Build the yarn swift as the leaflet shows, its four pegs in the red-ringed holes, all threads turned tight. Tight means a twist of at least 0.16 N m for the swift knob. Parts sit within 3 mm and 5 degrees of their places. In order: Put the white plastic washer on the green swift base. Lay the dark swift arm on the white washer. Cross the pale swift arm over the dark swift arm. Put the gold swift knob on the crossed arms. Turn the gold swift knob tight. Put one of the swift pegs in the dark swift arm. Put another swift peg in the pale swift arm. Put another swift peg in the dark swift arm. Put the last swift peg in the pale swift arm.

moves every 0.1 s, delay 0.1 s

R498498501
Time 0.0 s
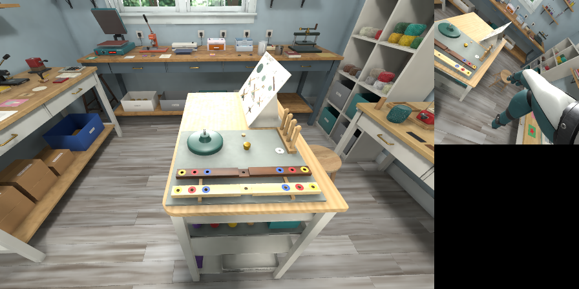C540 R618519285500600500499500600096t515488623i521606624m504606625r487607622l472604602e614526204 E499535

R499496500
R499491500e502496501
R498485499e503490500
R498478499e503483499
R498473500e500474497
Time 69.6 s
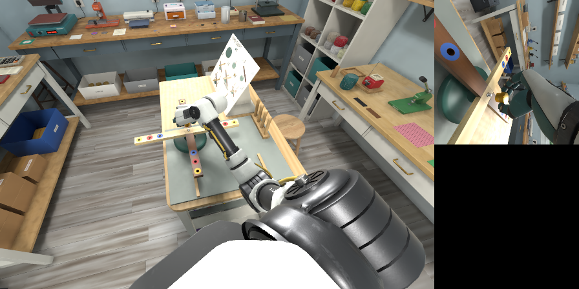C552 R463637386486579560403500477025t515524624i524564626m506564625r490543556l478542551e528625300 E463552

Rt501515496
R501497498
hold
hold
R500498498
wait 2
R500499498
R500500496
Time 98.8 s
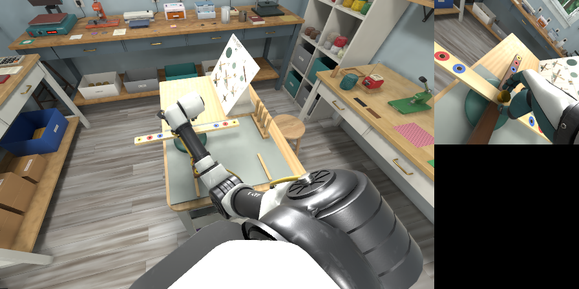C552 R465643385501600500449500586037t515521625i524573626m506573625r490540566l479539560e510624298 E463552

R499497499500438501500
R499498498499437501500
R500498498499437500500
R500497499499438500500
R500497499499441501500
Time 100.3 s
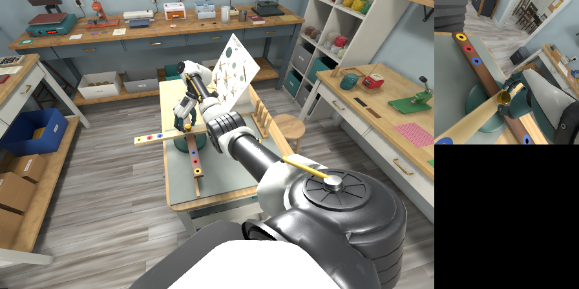C552 R465642384500600500426500433033t515523625i524571626m506571625r490540566l479539560e504591328 E463552

Rt500512500i500491500m500489500
R500499498500503500500t501505498i499501499m500501499l500500499
R500500499501514500500t501513495i498498498m500498497r500501498l500500497
R500500499501526500500t502521492i498494496m500494495r500500497l501500497
R500498498500534500500i499492497
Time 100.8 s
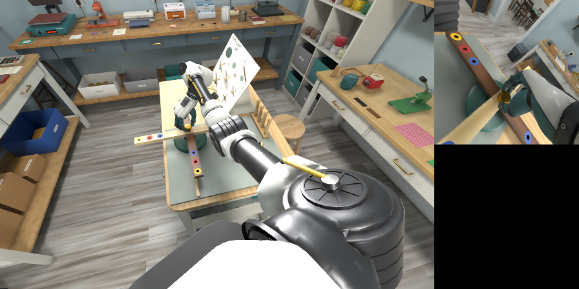C552 R465643384501600500413501451024t515528624i524566625m506567625r490540564l479539557e508598326 E463552

R499497497500541501500t502520494i499489497m499490497r500500497l501501497
R499497497500549501500r500500497
R499497497500556500500
R499498498500560500500r500500497l500500498
R499498498500562500500
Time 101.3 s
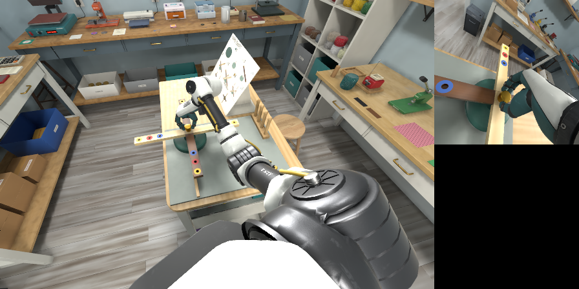C552 R465643384500600500406501535024t513528624i524565625m506567625r491540560l479540554e520617312 E463552

R499498498501562500500
R500498499500563500500t505520494r499501498l500501498
R500497499500564499500
R500497499500563499500
R500498498500562498500r500501499l500501499
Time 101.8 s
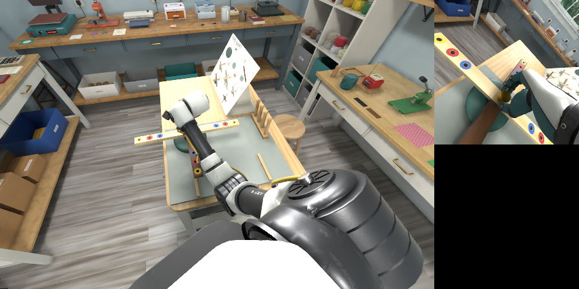C552 R465643384499600499484500599024t515528624i525566625m506567625r490541557l479541552e506624295 E463552

R500498498500562498500
R500498498500562498500
R500497498500563499500t502519494r500501499
R500497498500563499500
R500497498500561499500
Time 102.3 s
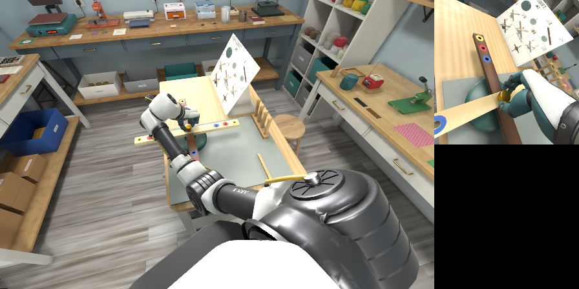C552 R465643385499600500570501572024t515528624i525566625m506566625r490542556l478542551e488613299 E463552

R500497498500554499500
R500497498500547500500
R501497498500535500500
hold
R501497498500506500500
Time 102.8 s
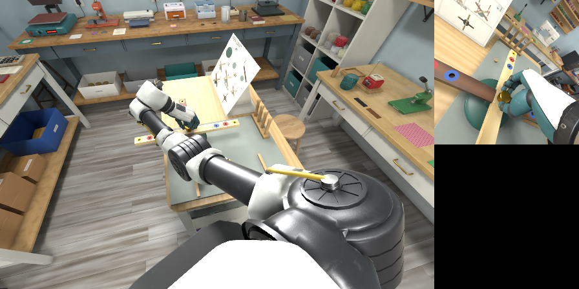C552 R465643384500600500599500512024t515527624i525566625m506566625r490542556l478542551e481594311 E463552

hold
hold
Rt501514496i498493498m500494497r500501500
R500497498500499501500t500504499i499498499m500498499r500501500
Rt500499500i500501500m500501500r500499500
R500498498500496500500t500497500i500503500m500504500r500499500
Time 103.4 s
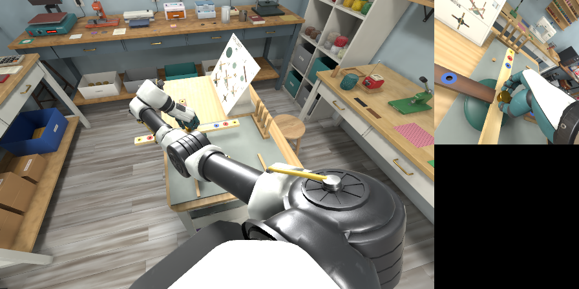C552 R465643384500600500599500511025t515526624i525566625m506566625r490543556l478542551e481594312 E463552

R500498498500482500500t500495500i500506500m500506500
R500499498500467500500r500500503l500499501
R500499498500456500500r500499503l501498505
R500498498501448500500t500499500i499501500m501501500r500499507l500498504
R500498498501442500500l500500504
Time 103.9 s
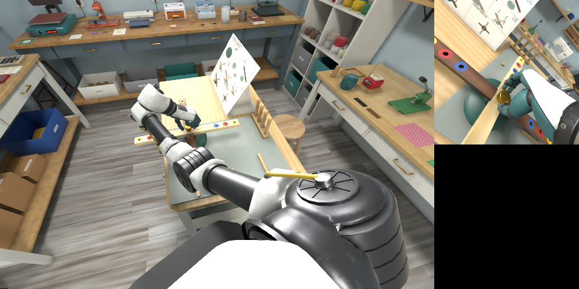C552 R465642384499600499579501561036t515521624i524572625m506572625r490541560l479540555e486610302 E463552

R501499498501439500500l500499504
R501498499501438500500r500500502l501499504
R500498499501438500500r500500502
R500498499500437500500
R500498499500437500500r500500502
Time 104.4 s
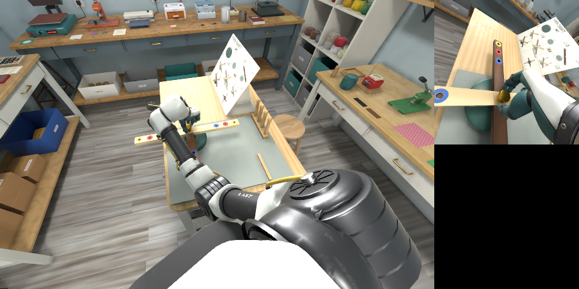C552 R465643385500600500499500600037t515521624i524572625m507572625r490540565l479539559e502623294 E463552

R499498499500438500500
R499498498500437500500
R499498498500437501500
R500497499499438501500
R500497499499438501500
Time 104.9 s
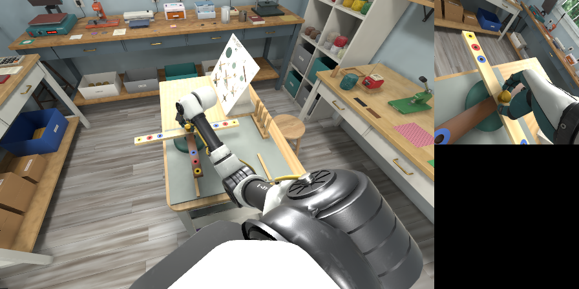C552 R465643384501600501413500549037t515521624i524572625m507572625r490540566l479539559e519619309 E463552

R500497499499439500500
R500498499499442501500
R500497499499451501500
R500497498500459501500
R500497498500464500500
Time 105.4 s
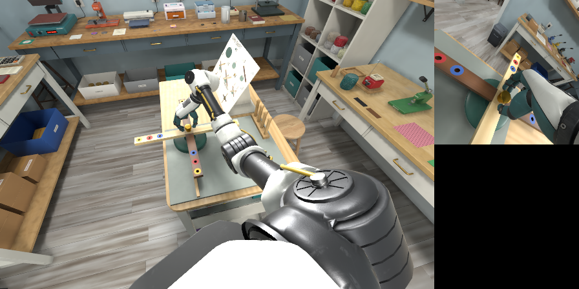C552 R465643384500600500409500459037t515521624i524572625m507572625r490540566l479539559e511601324 E463552

R500497497500472500500
R500497497500484500500
hold
hold
hold
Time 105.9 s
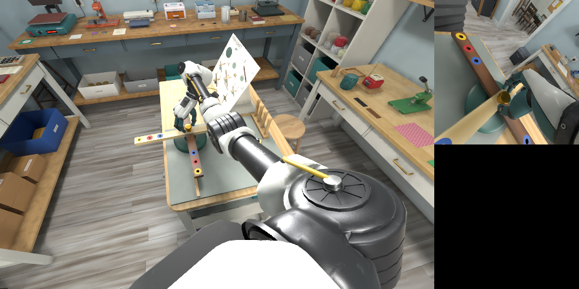C552 R465643384499600500426500432037t515521624i524572625m507572625r490540566l479539559e504592328 E463552

Rt500506500i500495500m500495500
R499498498500501499500t500512500i500488500m500489500
Rm500489500
R499498498500503500500t500500499i500501500m500501500
R500498498501513500500t500508497i499501499m499500498r500500498l500500499
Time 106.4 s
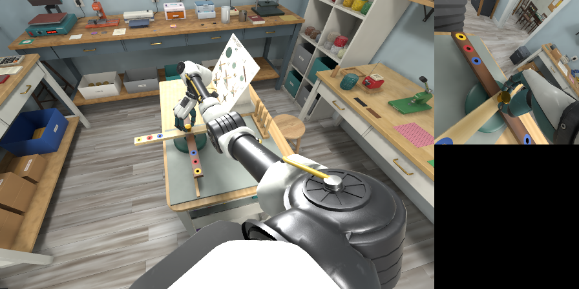C552 R465642384500600500426500433025t515525625i524565626m507566626r490540566l479539559e504592328 E463552

R501499499501525500500t501517495i499497498m499497497r500500497l500500497
R501498498500533500500t501519495i499493498m499493497l501500497
R500497497500539501500r500500497
R499498497500548500500t503518495i499489497m500490497r500500497l501501497
R499498498500555500500
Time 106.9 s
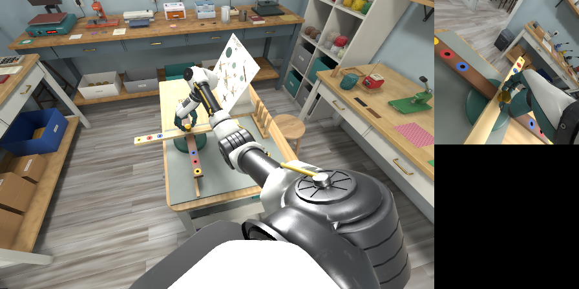C552 R465643384500600500403500475024t514528624i524567625m506567624r491540563l480539556e517609319 E463552

R499498498500560500500r500500497
R499498498500562500500r499500497l500500498
R499498498500563500500
R499498498501562500500t504518495r500501497l500500498
R500498498501563499500
